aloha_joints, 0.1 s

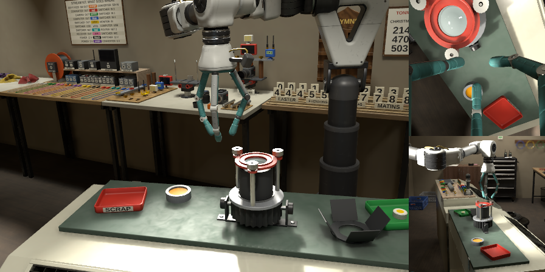R joints 71 65 -67 105 84 -98 104, 545 -404 1088, -1 0 -100, 41 -91 -1, 42, tips 0 -27 199, 24 14 200, -23 13 199. Torso joints 497. Base. Camera 1385 -335 1364, -94 -12 -32, -11 99 -5
[1.244, 1.130, -1.165, 1.826, 1.465, -1.712, 1.809, 0.24, 0.000, -0.027, 0.199, 0.024, 0.014, 0.200, -0.023, 0.013, 0.199, 0.497, 0.000, 0.000, 0.000]

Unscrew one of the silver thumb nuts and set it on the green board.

[1.258, 0.979, -1.156, 1.741, 1.418, -1.746, 2.466, 0.24, 0.000, -0.027, 0.200, 0.023, 0.014, 0.200, -0.024, 0.013, 0.199, 0.497, 0.000, 0.000, 0.000]
